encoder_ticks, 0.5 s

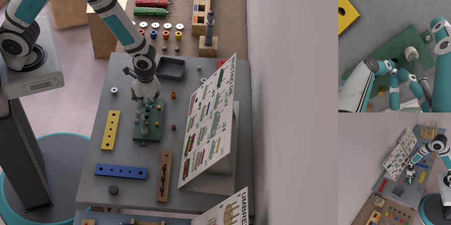R joints 26 28 124 0 28 -3, 440 -189 58, 0 0 -100, 92 -39 0, 11, tips 0 -14 146, 89 -29 145, 7 10 147, -8 11 146, -89 -29 145. Torso joints 686. Base. Camera 191 -1216 1346, 19 59 -79, 95 -31 0
2349,2363,3459,2046,2371,2012,11,0,-14,146,89,-29,145,7,10,147,-8,11,146,-89,-29,145,686,0,0,2048

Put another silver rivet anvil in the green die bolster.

2348,2374,3460,2045,2357,2013,0,0,-3,141,89,-29,145,0,3,141,-3,3,141,-89,-29,145,686,0,0,2048
